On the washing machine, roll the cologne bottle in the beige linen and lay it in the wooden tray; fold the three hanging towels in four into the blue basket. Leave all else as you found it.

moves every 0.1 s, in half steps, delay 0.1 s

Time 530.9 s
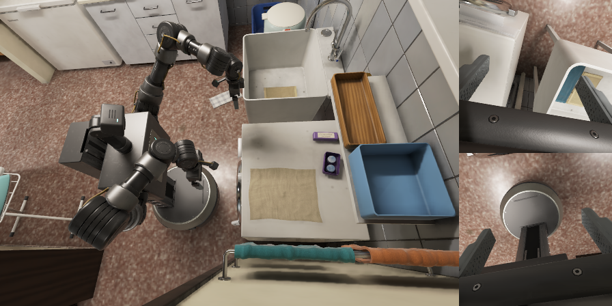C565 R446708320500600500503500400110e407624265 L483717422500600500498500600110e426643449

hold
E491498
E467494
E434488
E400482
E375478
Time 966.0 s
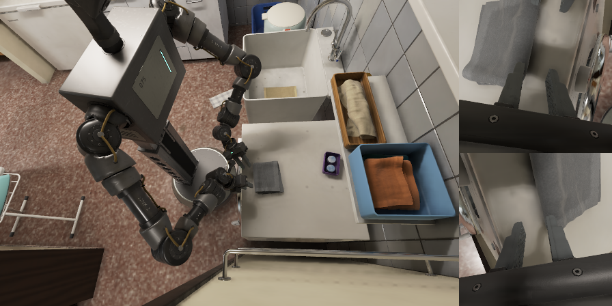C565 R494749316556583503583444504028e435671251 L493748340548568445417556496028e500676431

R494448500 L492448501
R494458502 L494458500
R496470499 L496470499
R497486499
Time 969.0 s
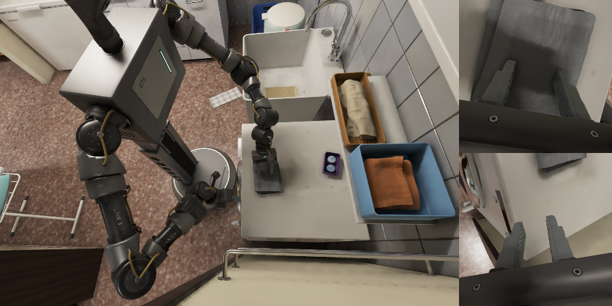C565 R480732297556583503583444504028e416655234 L515754332505584446400501492050e496681429

R499500498 L501508502
L501506502
hold
hold
hold
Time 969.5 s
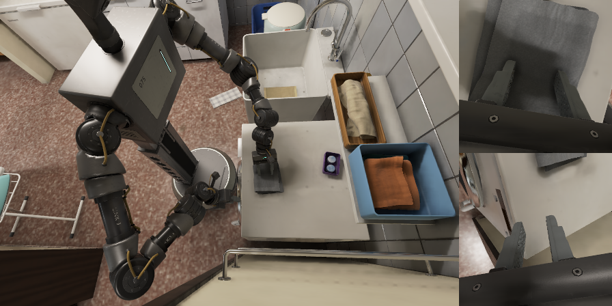C565 R480732297556583503583444504028e415655234 L515755332505584445400500492050e495681429

L502506506
L505506509
L510506516503500501500
L513506525
L519506536504500501500
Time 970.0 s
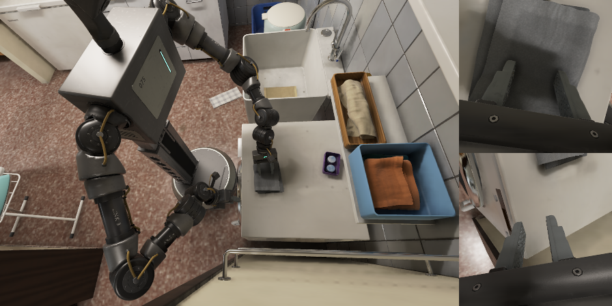C565 R480732296556583503583444504028e415655234 L516755334504584446400500492050e496681429

L523506541504502501500
L527506548504504501500
L529506551506504500500
L532506557
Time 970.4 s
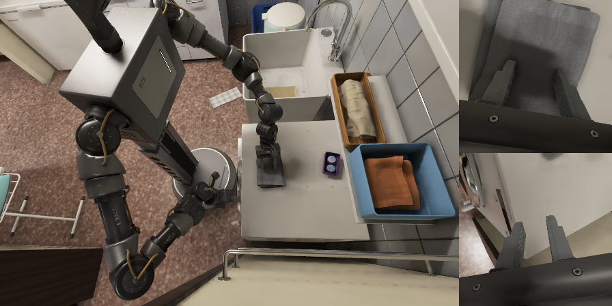C565 R480732297556583503583444504028e415655234 L520755341503585447400500493050e498679434

L534506562506502500500e510494535
L536506568506504500500
L537506570508504499500
L540506573508504499500
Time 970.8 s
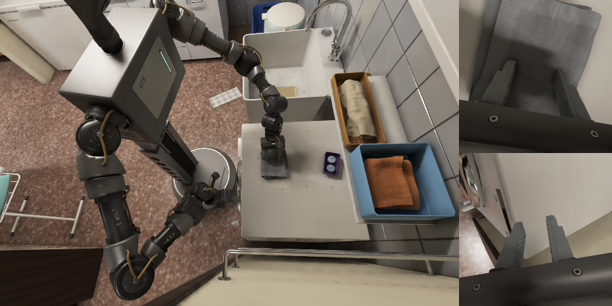C565 R480732297556583503583444504028e415655234 L526755352502586449400500496050e500677440

L542506572508504499500
L543506576509504501500
L541506575509504501500
L541508577508504499500
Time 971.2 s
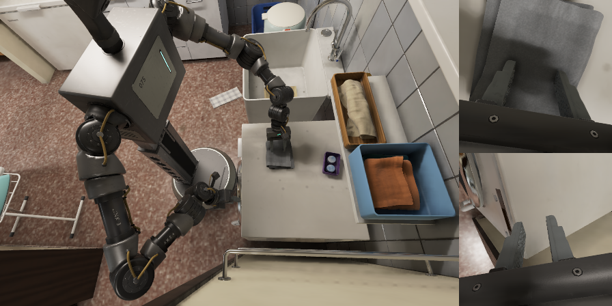C565 R480732296556583503583444504028e415655234 L534755365501588453400500498050e503674447

L541506577508504499500
L541506577509504501500
L539506575509504501500
L538506572508504499500
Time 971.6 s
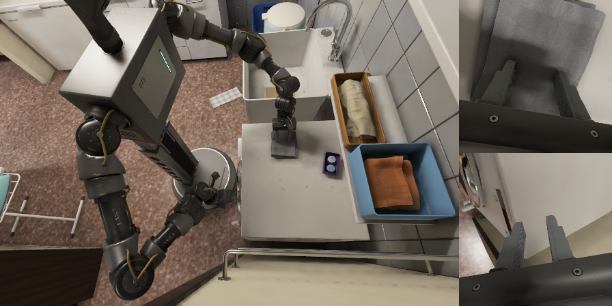C565 R480732297556583503583444504028e415655234 L542755378500590457400500501050e506670452

L536508568508502499500
L533506565508502499500
L532506561509502501500
L528506556509504501500
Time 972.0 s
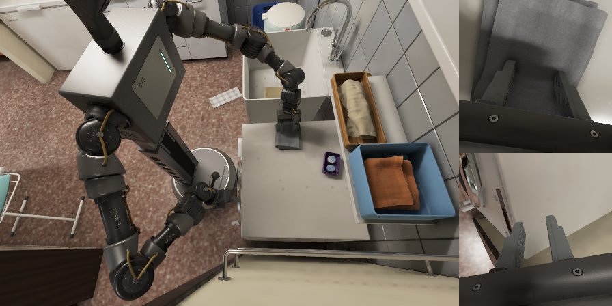C565 R480732296556583503583444504028e415655234 L548755390499592461400500503050e507666455

L526506550508504499500
L520506546508502499500
L516506539508500499500
L511506532508500499500
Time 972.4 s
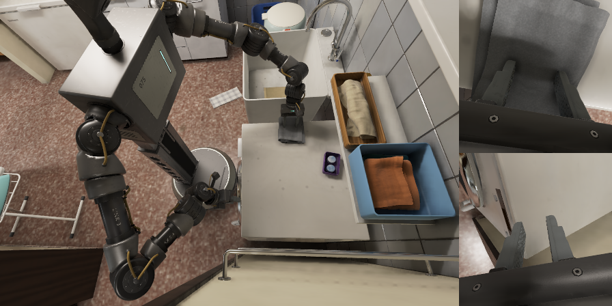C565 R480732296556583503583444504028e415655234 L552755399498594465400500505050e509663455

L509504525508500499505
L505496520508500499500
L503486516508498497506
L500468513509494495500
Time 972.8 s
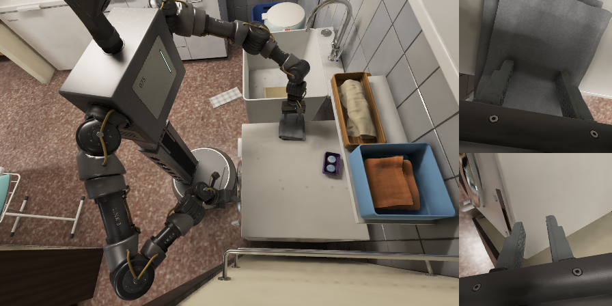C565 R480732296556583503583444504028e415655234 L554754403499595469400501505059e510661455

L501452510507492491505
L503442508507490491500e499484540
L502442506506492492505
L501452504504492492500
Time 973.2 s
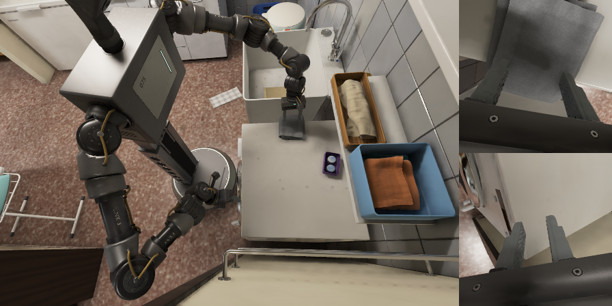C565 R480732297556583503583444504028e415655234 L554746405506596474400506499069e510659463

L503466501502494495500
L501484502
hold
hold
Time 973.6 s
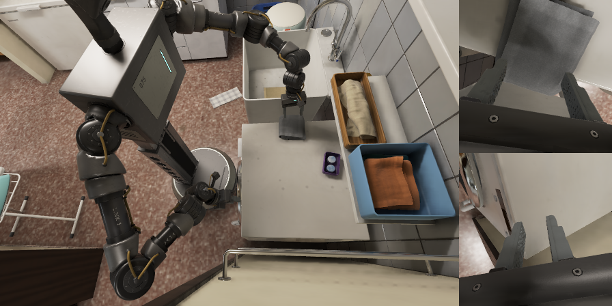C565 R480732297556583503583444504028e415655234 L555740405509597476400509496069e510656466

hold
L498500501
hold
L499500503 B500500498
R497500499 L499500504 B500500497
R496500495 L499500504 B500500495
R494500496500502500500 L498500507 B500500494
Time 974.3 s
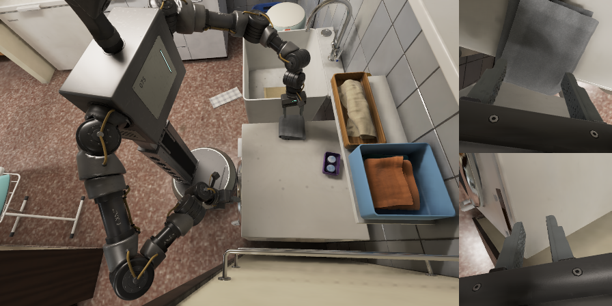C565 R480732296556583503583444504028e414655234 L554740405509597476400508497069e510656466

R494500496 L498500507500498500500 B500500493
R495500498 L498500513 B500500492
R497500497 L497500516500496500500 B500500491
R497500497 L499500520 B500500489
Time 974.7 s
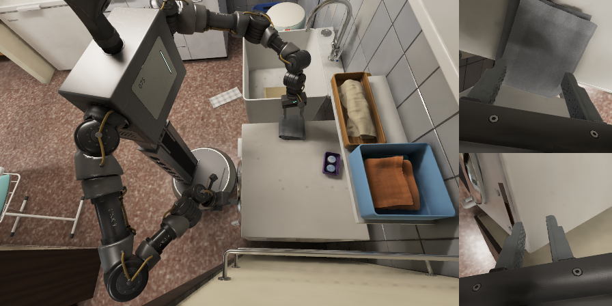C565 R477732294556583501583444502028e410655233 L555740403509597476400508498069e512656466

R497500497500502500500 L497500520500496500500 B500500488
R496500495 L497500525500496500500 B500500487
R497498497 L496500527500494500500 B500500487
R497498497 L498500531500494500500 B500500486
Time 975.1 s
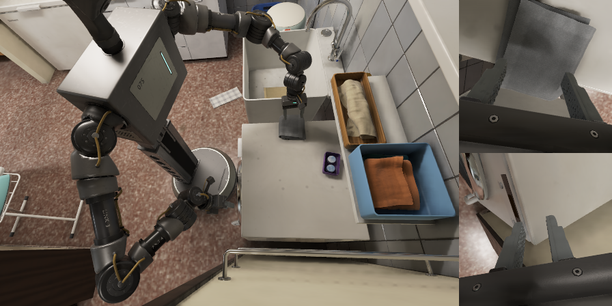C565 R473732290556583499583444498028e404655232 L555740402509597476400508498069e513656465

R495500498 L497500534500494500500 B500500485
R495500498500502500500 L495500535500494500500 B500500483
R495500498 L495500537500494500500 B500500482
R497500497 L495500537500494500500 B500500481
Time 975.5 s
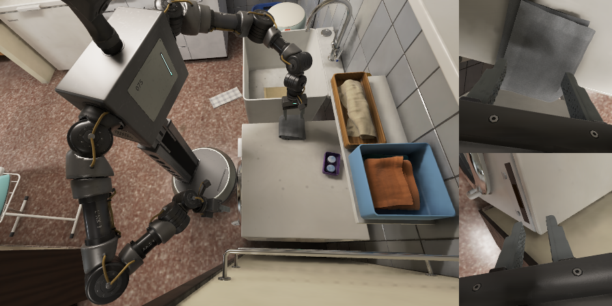C565 R468732286556583496583444494028e396654232 L555740401509597476400509499069e515656466

R496500497 L496500542500492500500 B500500481
R496500497 L495500545500492500500 B500500480
L496500549500492500500 B500500479
R497500499500502500500 L495500550500492500500 B500500478
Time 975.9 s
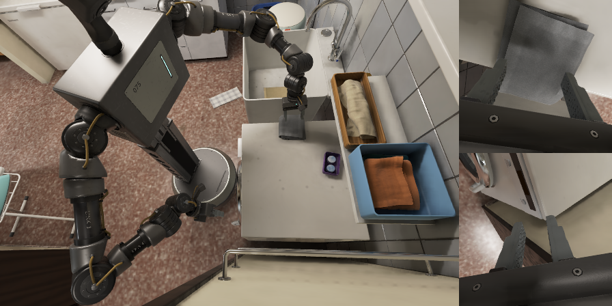C565 R462732282555583493582444489028e387654232 L555740400509597476400509499069e518656466

R497500499 L493500550500492500500 B500500478
R497500499 L493500552500490500500 B500500477
R496500498 L495500554500490500500 B500500476
L495500557500490500500 B500500476
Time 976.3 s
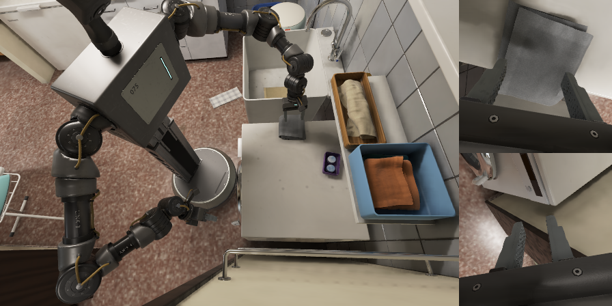C565 R454732277554583489581444483028e376654232 L555740399508597475400509500069e520655467

L494500556500490500500 B500500476
R499498498 L494498559500490500500 B500500475
L494500561500490500500 B500500475
R497500500500502500500 L495500561500490500500 B500500474
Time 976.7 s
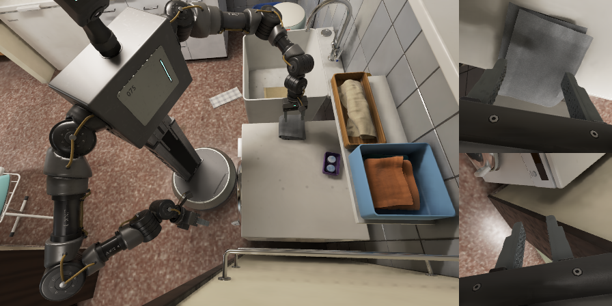C565 R446732273554583485580444477028e365654234 L555740399508597476400509500069e523654467

R497500500 L494500562500488500500 B500500474
L492500562500488500500 B500500474
L492500563500488500500 B500500475
L493500563500488500500 B500500474
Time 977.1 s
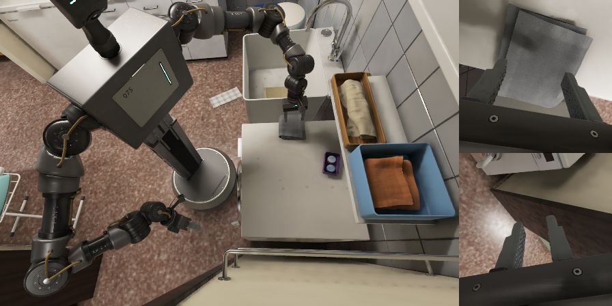C565 R437732269552583480578444471028e353654237 L555740398509597476400509501069e525652468

L494500563500490500500 B500500474
L494500562500490500500 B500500474
L493500565500490500500 B500500474
L494500565500488500500 B500500474
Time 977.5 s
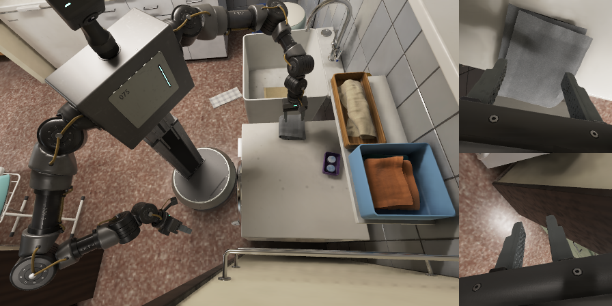C565 R428732266550583476575444465028e342654240 L555740398509597476400509501069e528648468

L495500565500488500500 B500500475
L495500564501488501500 B500500475
L493500564500488500500 B500500475
L493500563500490500500 B500500475
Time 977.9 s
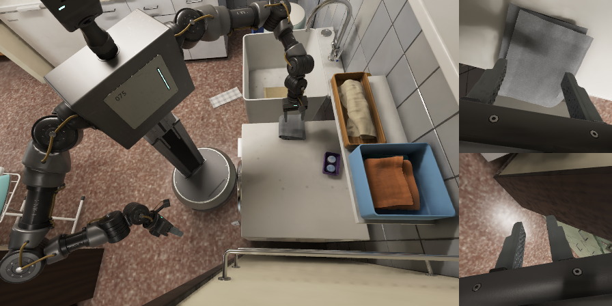C565 R418732264549583473572444459028e331654244 L555740399509597476400509500069e530644467

R502500501 L493500562500490500500 B500500476
R502500501 L493498559500490500500 B500500477
R503500500 L494500559500490500500 B500500477
R503500500500498500500 L495500559500490500500 B500500478
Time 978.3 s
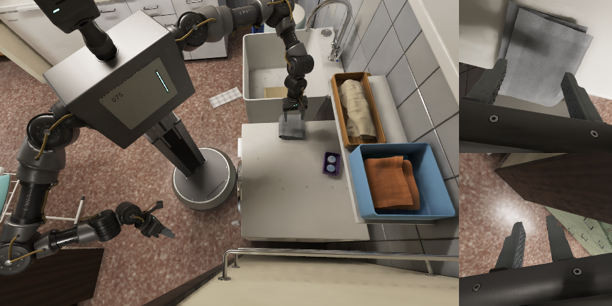C565 R410732263546583469569444454028e321654249 L555740399509597476400509500069e533639465

R504500501 L496500556500490500500 B500500479
L492500556500490500500 B500500480
L493500553500490500500 B500500480
R503500499 L495500552500490500500 B500500480
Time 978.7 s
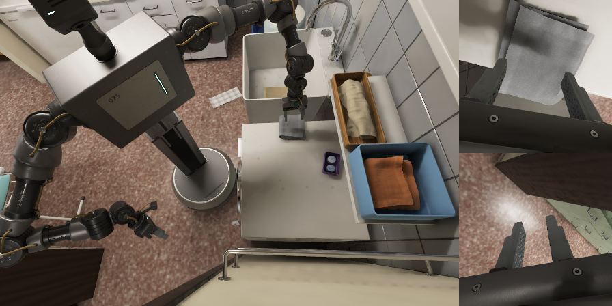C565 R403732262545583467567444451028e313654253 L555740400509597476400509500069e535633463

L495500549500492500500 B500500481
R504500500 L495500546499492502500 B500500483
R504500500500498500500 L494500548499492502500 B500500484
R504498500 L497498545500492500500 B500500484
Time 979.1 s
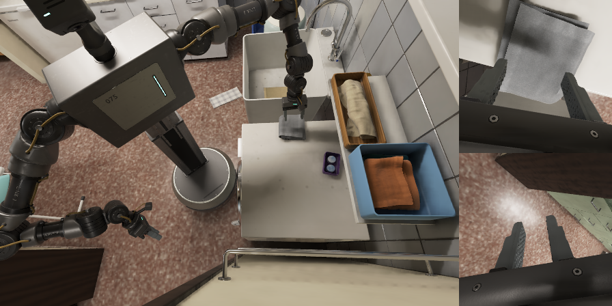C565 R396732261543583465564444447028e307654258 L555740401509597476400509499069e537628460

R504498500 L495500541500492500500 B500500485
L495500538500494500500 B500500486
R504502500 L495500538500494500500 B500500488
R504502500500498500500 L497498535500494500500 B500500488
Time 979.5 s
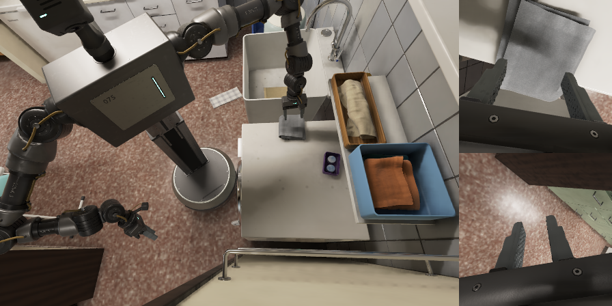C565 R392731261542583463562444445028e302654261 L555740402509597476400508498069e538624457

R504500500 L497500532500494500500 B500500490
R504500500 L497500528500494500500 B500500491
R504500500 L497500528 B500500492
R506500501 L498500523500496500500 B500500493
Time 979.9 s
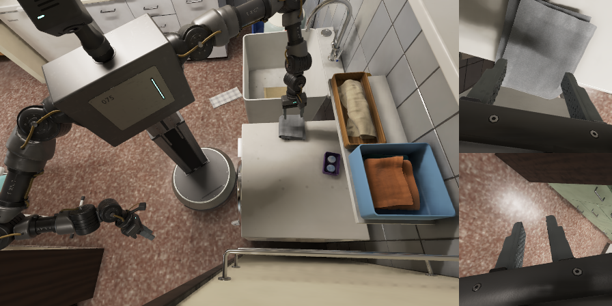C565 R389732261541583462561444444028e299655264 L555740403509597476400509498069e539621454

R504500500500498500500 L497500521500496500500 B500500495
R506500501e507496494 L499500517 B500500496
R504500500e507496494 L499500515500498500500 B500500497
R506498501 L499500513500498500500
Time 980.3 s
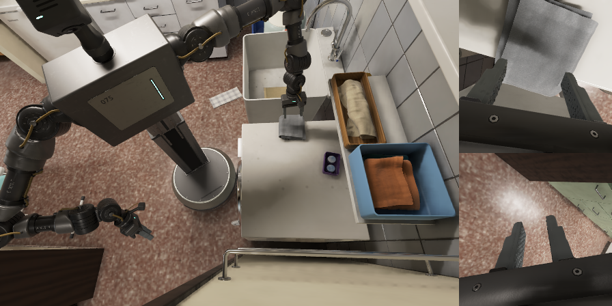C565 R388732261541583462560444443028e298655265 L554740405509597476400509497069e540619453

R505500498500498500500 L498500510 B500500499
R505500498 L498500508
R503500499
R502500501 L500500504500498500500
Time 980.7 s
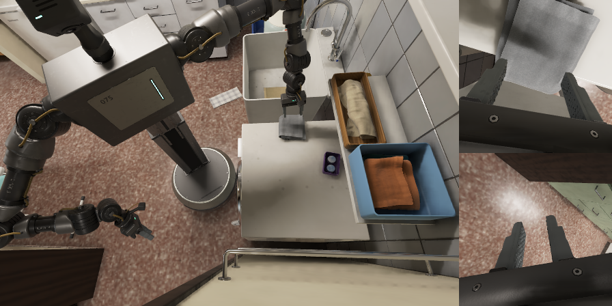C565 R388732261541583462561444443028e298655264 L554740406509597476400509496069e540618453

R502500501
hold
hold
hold
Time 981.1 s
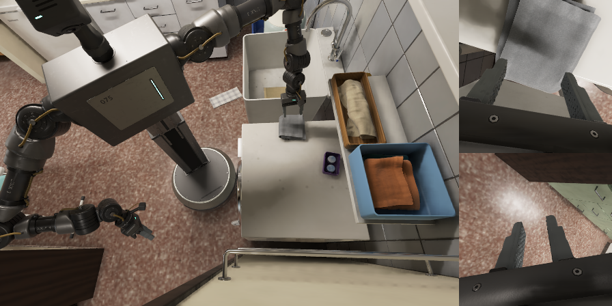C565 R389732261541583462561444443028e299655264 L554740406509597476400509495069e540617453

E504500
E523498
E554496
E588493
E613491
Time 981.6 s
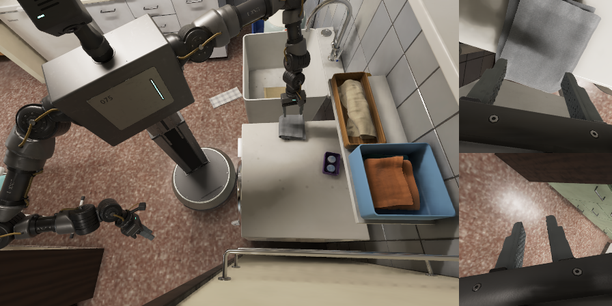C565 R389732261541583462561444443028e299655264 L554740406509597476400509495069e540617453

E621490
E611491
E582493
hold
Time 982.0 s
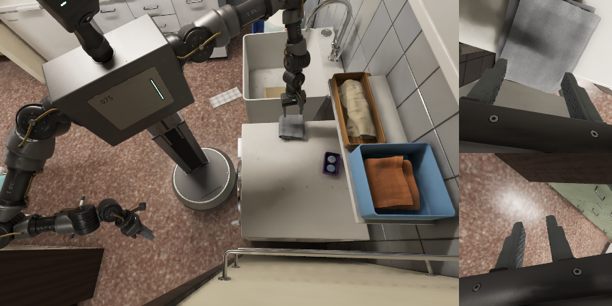C565 R389732261541583462561444443028e299655264 L554740406509597476400509495069e540617453

hold
hold
hold
hold
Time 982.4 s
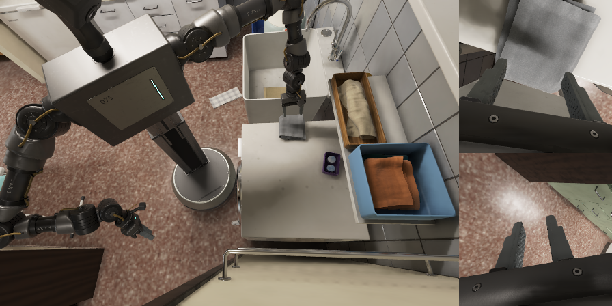C565 R389732261541583462561444443028e299655264 L554740406509597476400509495069e540617453

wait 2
L500500500500498500503
L500500500499496503504
L498500501497492503500
L499500503495488504500
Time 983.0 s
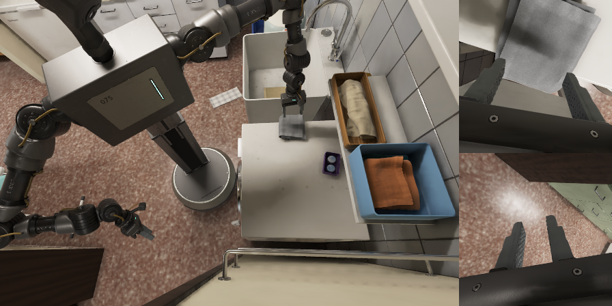C565 R389732261541583462561444443028e299655264 L554740406509597476400508494073e540617453

L500500504496484506500
L500500504494482507504
L499500503493478510500
L497500503491476510500
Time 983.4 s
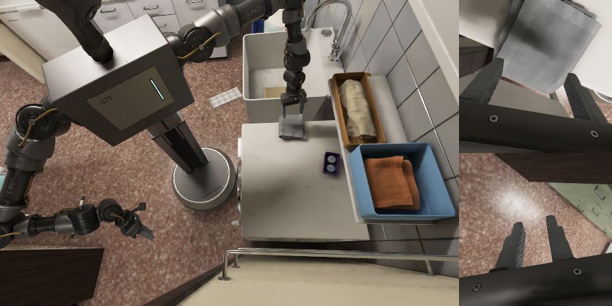C565 R389732261541583462561444443028e299655264 L554740407508596474402503483077e539617453

L499500503491472510500
L500500504490470513503
L500500504490468513500
L500500504489468514500
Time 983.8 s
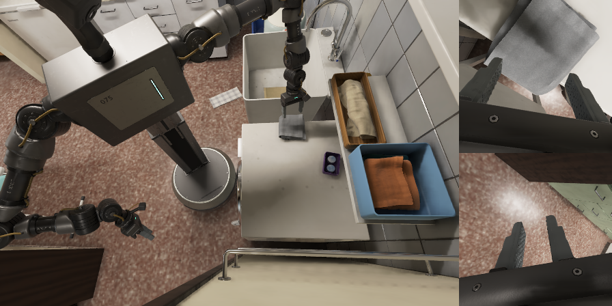C565 R389732261541583462561444443028e299655264 L554740408505595469407494465080e539617453

L498500505489466514500
L499500507489466514504
L499500507488466512500
L500500504488466512500
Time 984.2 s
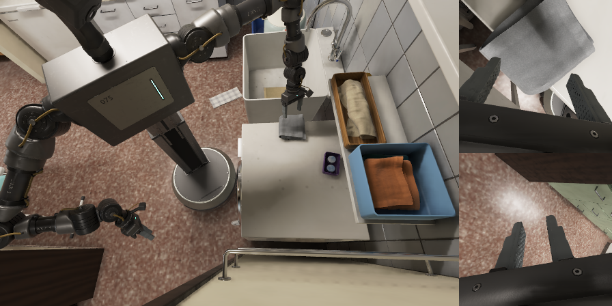C565 R389732261541583462561444443028e299655264 L554740409504593463418482445084e539616454

L500500504486466513500
L500500504486466513504
L501500506486466513500
L501500506486468513500
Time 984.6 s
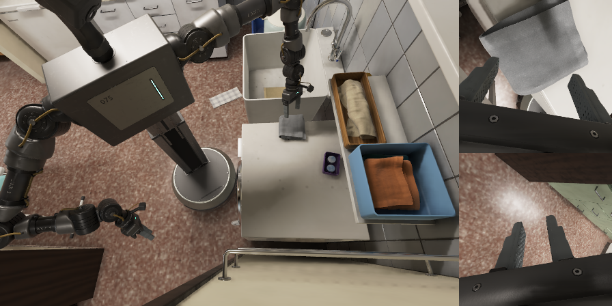C565 R389732261541583462561444443028e299655264 L554740410506590456434470430088e539617454

L502500505487470510500
L501502506486472508503
L501502506485472507500
L499504507484472507500
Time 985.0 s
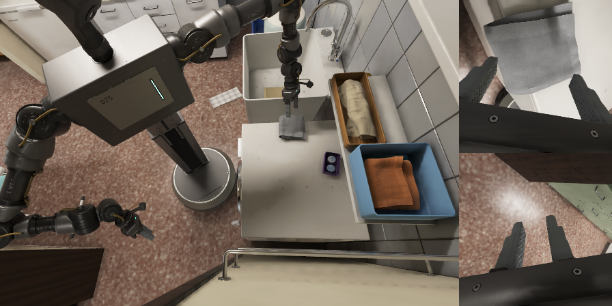C565 R389732261541583462561444443028e299655264 L554740411509586450452460422091e539618454

L499504507483472506500
L500506509482470504503
L500508509482470504500
L501510508479470503500
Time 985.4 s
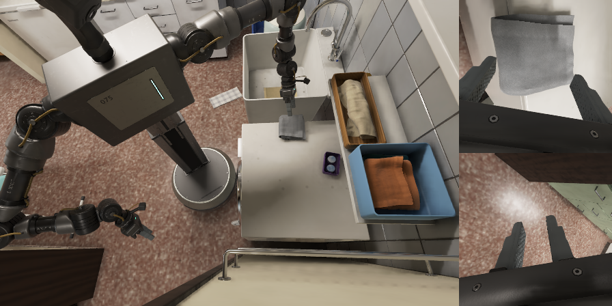C565 R389732261541583462561444443028e299655264 L554741412517580443469449420094e539622454

L501510508479472503500
L500512509478474501503
L500512509481476502500
L499514507483478501500
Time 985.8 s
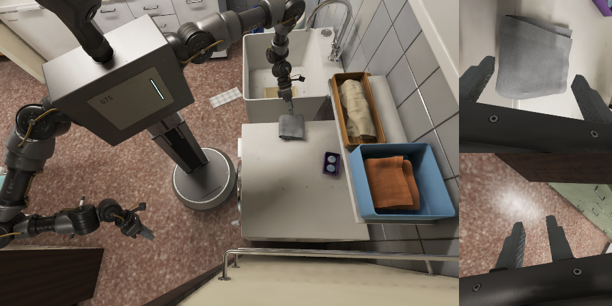C565 R389732261541583462561444443028e299655264 L554743414526572436485438423097e539630453

L499516507485482500500
L498520505484484498500
L501522506484486498500
L502524504485488500500
